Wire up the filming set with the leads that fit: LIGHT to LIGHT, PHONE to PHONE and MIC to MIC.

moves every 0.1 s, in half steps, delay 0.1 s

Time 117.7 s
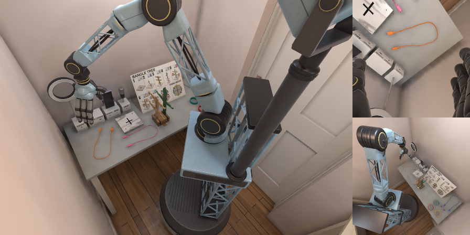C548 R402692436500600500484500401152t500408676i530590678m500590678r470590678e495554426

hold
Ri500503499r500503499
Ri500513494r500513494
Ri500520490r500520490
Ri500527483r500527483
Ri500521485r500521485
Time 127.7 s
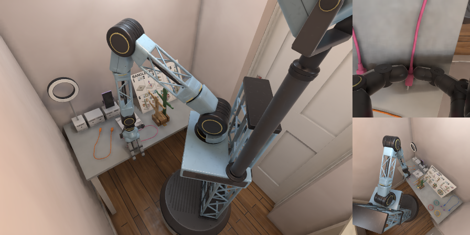C548 R447773430498600497557498418007t500482657i530607671m500513659r470603674e460588433

R500474498500508500500
R500452498500514500500
R500432498500520500500
R498412496500524500500t500506497m500491495
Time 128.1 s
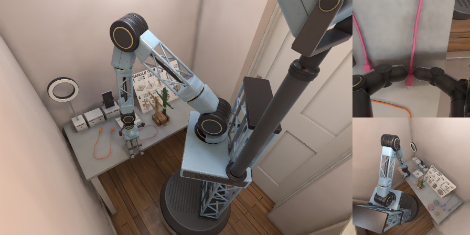C548 R447765430497600497550499413007t500482657i530606671m500513659r470603674e464583433

R496400494500528500500t500507496m500488494
R498394494500530498500t500509496m500486493
R498392496500532498500t500510495m500485491
R496392496500532498500t500511494m500483490
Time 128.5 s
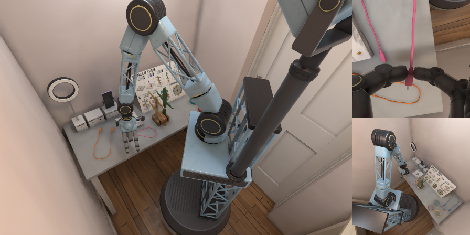C548 R446743429497600498530500405007t500483657i530606671m500513659r470603674e481566433

R496392494498530498500t500512493m500481488
R496392494498530498500e590440472
R496392496498532498500t500513493m500480488
R497392492500532498500
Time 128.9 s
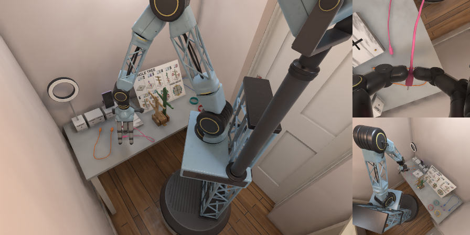C548 R445723429497600499510500401007t500483657i530606671m500513659r470603674e502551428

R496392494500530498500
R496392496498530498500
R494392496498532498500
R496392496498532496500
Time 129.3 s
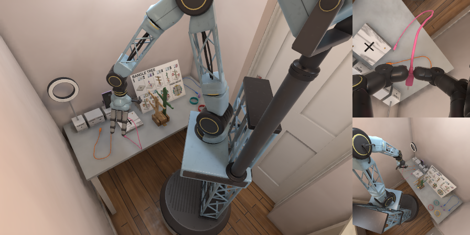C548 R445696427497600500484499401007t500483657i530606671m500513659r470603674e521541418

R496392496498530496500
R494392496500530498500
R494392496500532498500
R494394496498532498500
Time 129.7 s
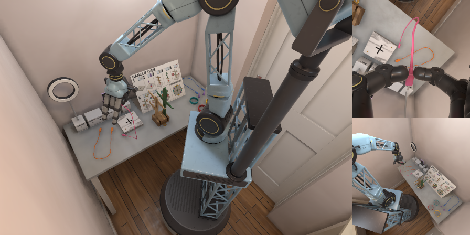C548 R444672426498600501461500408007t500483657i530606671m500513659r470603674e536536408

R496402498498530498500
R495430508498526498500
R495464518498520498500
R492510532498516500500
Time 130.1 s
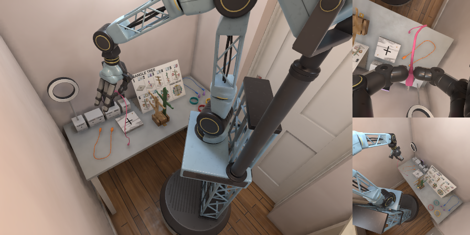C548 R443655426498600500444499417007t500484657i530606671m500513659r470603674e546534403

R493546542500512500500t500511494i500499500m500481489r500505497
R495572550500506502500t500509495m500484491
R495588554500504502500t500510495i500498501m500482490
R496594556500504504500t500512494i500495502m500480488
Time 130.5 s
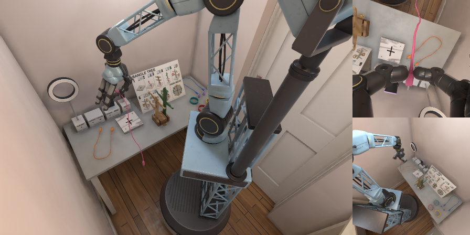C548 R442663434498600499437498422007t500483657i530605672m500513660r470605672e540535407

R496592556500504504500t500512493m500479487
R497592554500504504500i500496502
R494592556502504504500i500495502
R496594556502504504500i500495502
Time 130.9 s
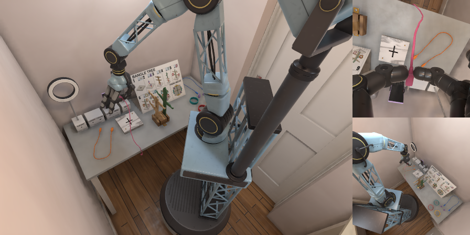C548 R441686447496600498434496425006t500483657i530600674m500513660r470607671e527539418

R497594554500504504500
R496592556500504504500
R496592556502504506500
R496594556502504506500
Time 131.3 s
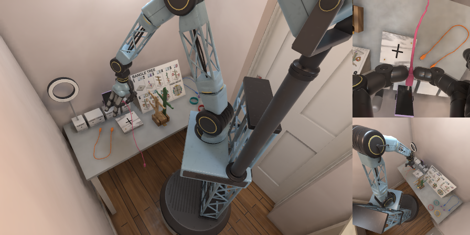C548 R440706459494600498432494427006t500483657i530595676m500513660r470607671e513546431

R496594556
R494594556500504504500
R494592556
R497592554502504504500
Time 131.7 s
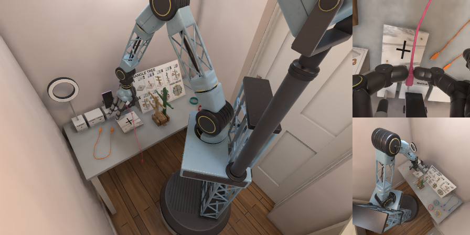C548 R439724470492600497430493429006t500483657i530595676m500513660r470607671e501557445

R496592556502504506500
R497592554502504506500
R494590556502504504500
R493582550500504504500
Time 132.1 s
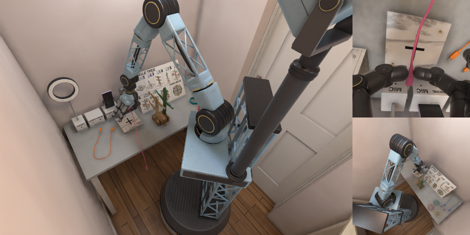C548 R439747483489599498428491431006t500483657i530595676m500513660r470607671e493572461

R491572544
R490552535
R488536525502502502500
R491522515
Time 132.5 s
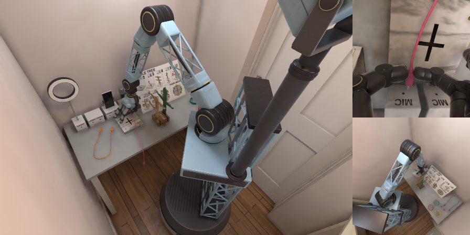C548 R436761491488599497427489433006t500483657i530595676m500513660r470607671e488585472

R495512510t500509496i500498501m500484491
Rt500506497i500497502m500489494r500499500
Rt500505498i500498501m500490495
Rr500501499
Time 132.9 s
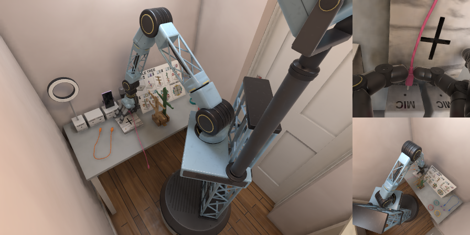C548 R436764493488599498426489433007t500483657i530593677m500513660r470605672e487589474

Ri500501499
hold
hold
hold
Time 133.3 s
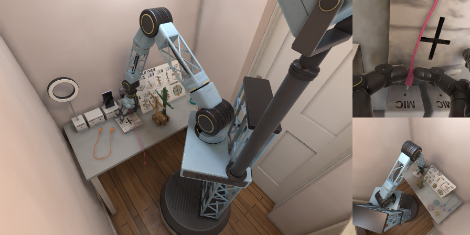C548 R436763493488599498427489433007t500483658i530594676m500513660r470602674e486588474

hold
hold
hold
hold
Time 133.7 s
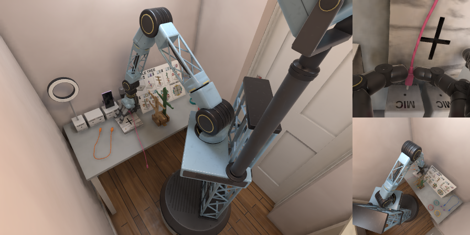C548 R436763493488599498427489433007t500483658i530594676m500513660r470602674e486588474

hold
hold
hold
hold
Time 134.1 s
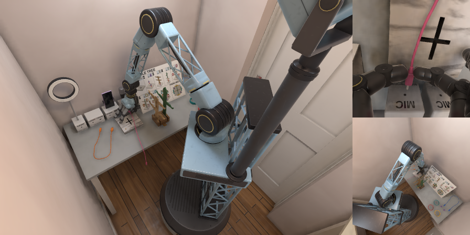C548 R436763493488599498427489433007t500483658i530594676m500513660r470602674e486588474

hold
hold
hold
hold
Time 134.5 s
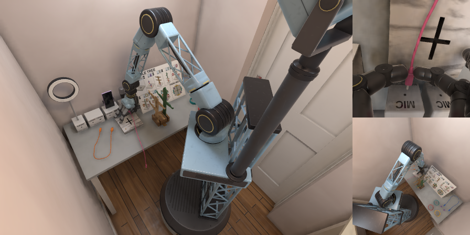C548 R436763493488599498427489433007t500483658i530594676m500513660r470602674e486588474

hold
hold
hold
hold
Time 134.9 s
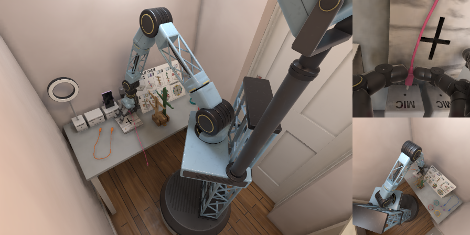C548 R436763493488599498427489433007t500483658i530594676m500513660r470602674e486588474

hold
hold
hold
hold
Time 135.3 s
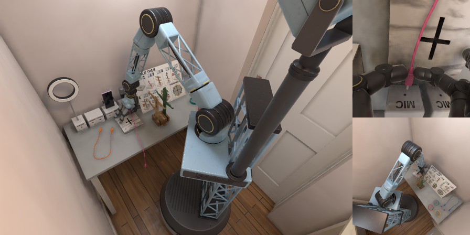C548 R436763493488599498427489433007t500483658i530594676m500513660r470602674e486588474

hold
hold
hold
hold
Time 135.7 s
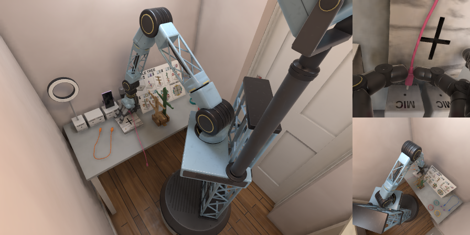C548 R436763493488599498427489433007t500483658i530594676m500513660r470602674e486588474

hold
hold
hold
hold
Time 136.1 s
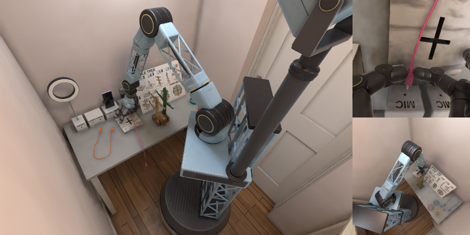C548 R436763493488599498427489433007t500483658i530594676m500513660r470602674e486588474

hold
hold
hold
hold
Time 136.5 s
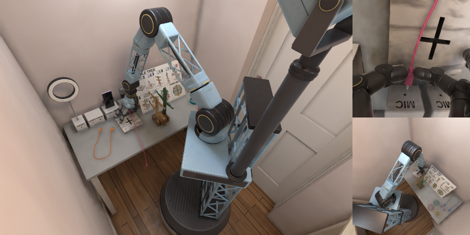C548 R436763493488599498427489433007t500483658i530594676m500513660r470602674e486588474

hold
R498500502
R498502506
R495502510502498500500
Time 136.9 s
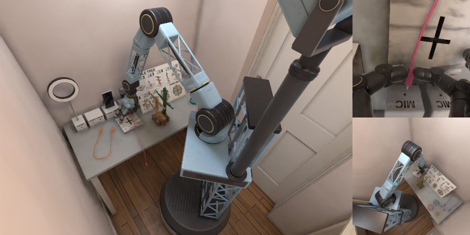C548 R435764493488599498427489433007t500483658i530594676m500513660r470602674e486589474

R493502510
R493502510
R495504510
R495502510
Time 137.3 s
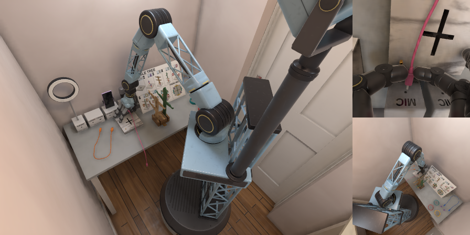C548 R434764496488599499427490432007t500483658i530594676m500513660r470602674e486590474

R495500508502500500500
R496500506
R496500506
R495498508
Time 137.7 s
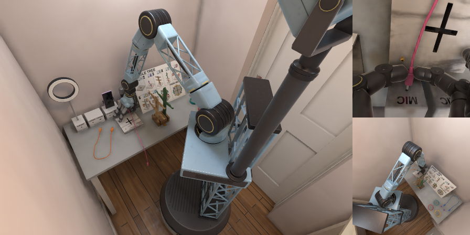C548 R433765497488599499427490432007t500483658i530594676m500513660r470602674e485590475

R495498508
R494500506t500506497
R493500508t500507496i500501500m500488493
R493500510t500509495m500486492
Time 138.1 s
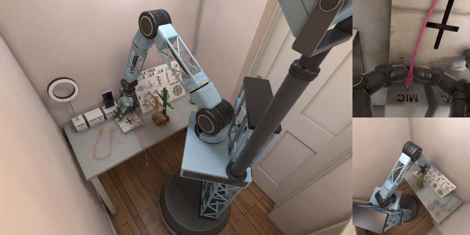C548 R432765498488599499427491432007t500483658i530594676m500513660r470602674e485591475

R493500510500498500500t500510494m500483490
R493500508500496500500t500511494m500481489
R491498509t500513493m500479487
R489498511500496502500
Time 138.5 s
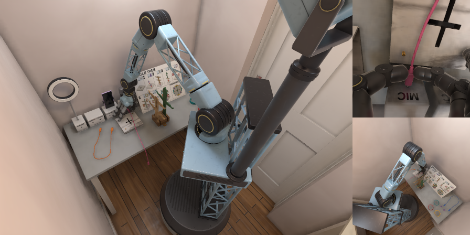C548 R432764499488599499428491431007t500483657i530595676m500513660r470602674e485591476

R487498513
R487498515500496500500
R487500513
R487500511
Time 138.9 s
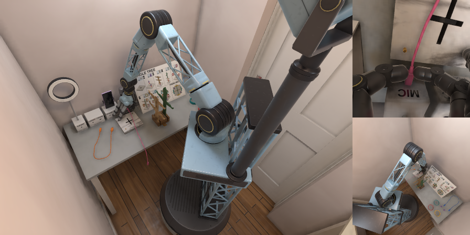C548 R431764500488599499430490429007t500483657i530595676m500513660r470602674e486592477

hold
hold
hold
hold
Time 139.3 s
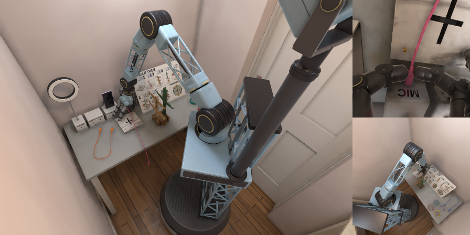C548 R431764500488599499430490430007t500483657i530595676m500513660r470602674e486592477

hold
hold
hold
hold
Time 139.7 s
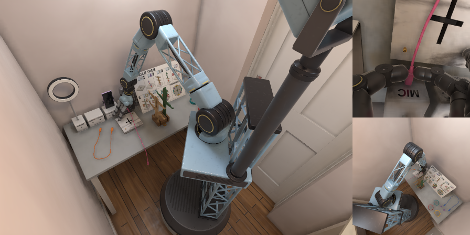C548 R431764500488599499430490430007t500483657i530595676m500513660r470602674e486592477

hold
hold
hold
hold
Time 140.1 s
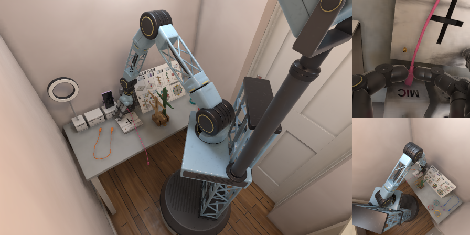C548 R431764500488599499430490430007t500483657i530595676m500513660r470602674e486592477

hold
hold
hold
hold
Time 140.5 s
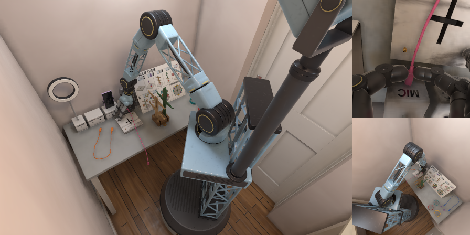C548 R431764500488599499430490430007t500483657i530595676m500513660r470602674e486592477

hold
Rt500512493m500480488
R490500507t500506497m500490495r500503498
R492500503t500499500m500499500r500501500
R496500502m500501500
R500500496t500499500
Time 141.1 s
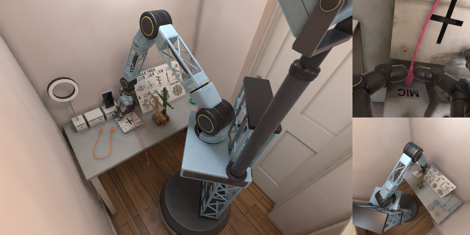C548 R431764500488599499430490430008t500483658i530595676m500513660r470602674e486592477

R509496485m500501500
R518484473t500499500i500504498m500502500r500502499
R520460467t500495500i500508496m500506500r500506496
R520444467i500517491m500506500r500512492
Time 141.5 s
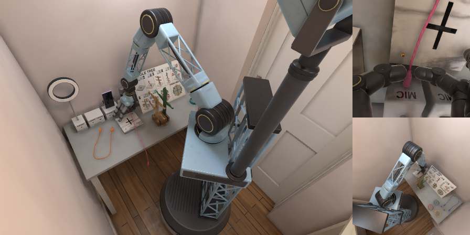C548 R433763498488599499430490429011t500481658i530596676m500515660r470603673e487589475

R514452471500496496500i500519488r500508494
R510470473503490490500i500516489r500513490
R508474464507482480500i500512490r500508494
R513466453510474475500i500508493r500510491
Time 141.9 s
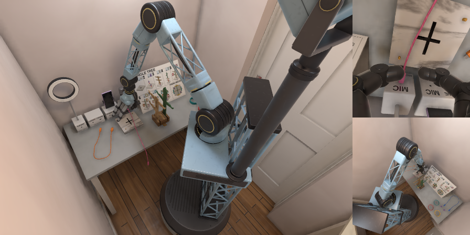C548 R436753491492600500433495426021t500477658i530617663m500521660r470616664e489580468

R518458435512470469500i500505496r500507494e462468407
R523458423514466463500i500503498e468472412
R521462421517464461500r500505496e466480410
R519470421516466465500
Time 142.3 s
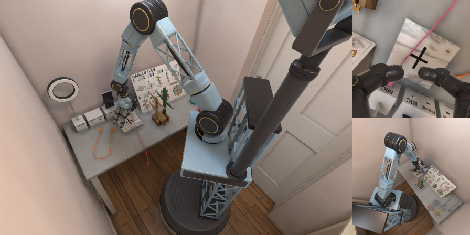C548 R441744476514599510454515412022t500476658i530625657m500521660r470622659e482573449

R519478419514468465500
R521484417514468463500
R520490413516468463500
R520496411516466465500
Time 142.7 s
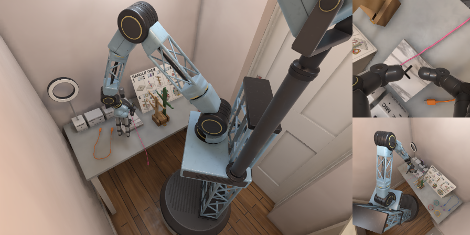C548 R446739459533591526483533407022t500476658i530624657m500521660r470625657e474572430

R522502411514466465500
R523508415514468467500
R521514417514470467500
R521518419514470467500
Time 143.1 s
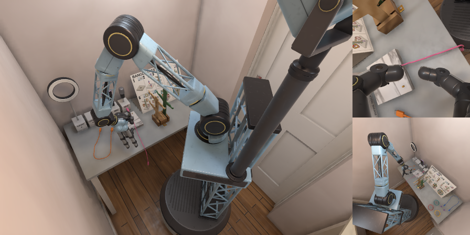C548 R450739443544579542512542410022t500476658i530624657m500521660r470625657e464577411

R521524423514470469500
R523530427514470469500
R525536429514470469500
R524542431514468469500
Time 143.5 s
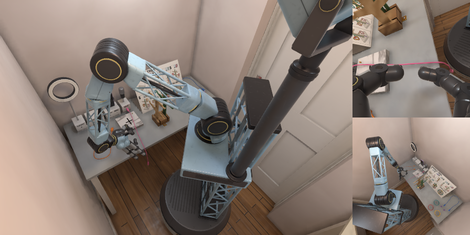C548 R455744425549561563545544422022t500476658i530624657m500521660r470625657e454589393

R526550436512468469500
R528556438512468469500
R528562444514468467500
R527568448516466467500
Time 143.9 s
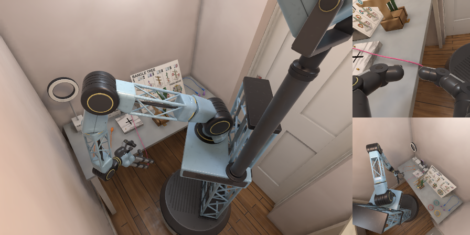C548 R460754413545545577569538438022t500476658i530624657m500521660r470625657e446608374

R527574456514466467500
R528576464514468467500
R526578472514468469500
R523582477512466471500
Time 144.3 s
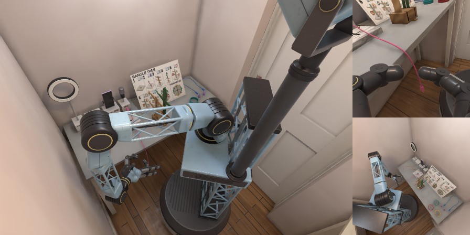C548 R466771403531523592591521464022t500476658i530624657m500521660r470625657e443635354

R523586485512468471500
R520592497512470473500
R516596507509474479500
R511590513505482484500
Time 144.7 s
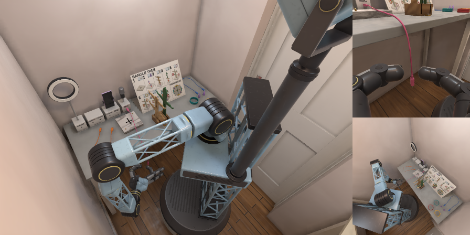C548 R470787401515511598599504485022t500476658i530624657m500521660r470625657e448664340

R509576517503490490500
R505552516e508554507
R501532512e501528510
R500514506e500508504
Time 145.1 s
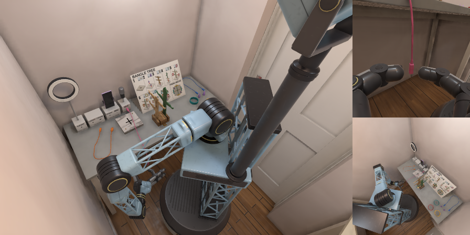C548 R472804404507506600600496493022t500476658i530624657m500521660r470625657e452684338

hold
hold
hold
R503502508498496500500
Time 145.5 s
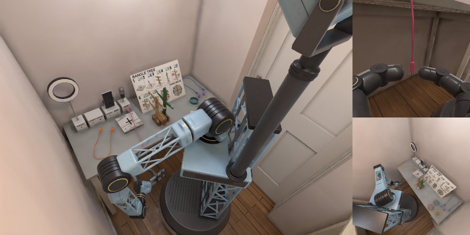C548 R472805404507507600600496493022t500476658i530624657m500521660r470625657e452685338

R507506518498490500500
R510512533496484500500
R511516541494480500500
R511514543494482500500
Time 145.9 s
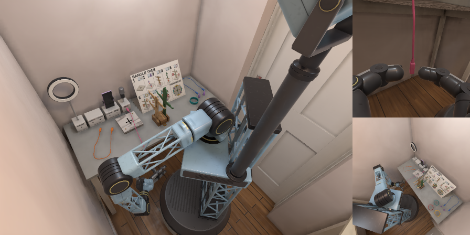C548 R473807410498509600600496502022t500476658i530624657m500521660r470625657e453686337

R507510541496488500500
R502506534e495506510
R498502528498498500500e493504514
R499502520e495500508
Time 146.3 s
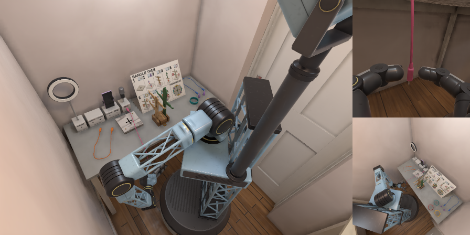C548 R474809418491511599599496510022t500476658i530624657m500521660r470625657e454689336

R499502514e498502506
Re498504506
hold
hold
